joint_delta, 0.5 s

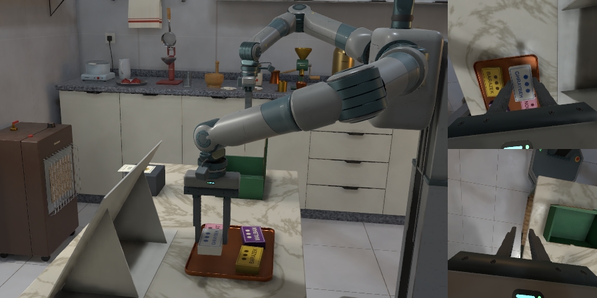R joints 115 45 -125 114 -80 67 59, 551 -259 202, 0 0 -100, -6 100 0, 35. L joints 89 72 -111 94 -92 68 117, 538 544 68, 0 0 -100, 100 7 0, 55. Torso joints 773. Base. Camera 341 1572 595, 16 -95 -28, -99 -17 2

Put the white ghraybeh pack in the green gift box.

R499500500500499499500500 L540481504585489542499491 B500500500
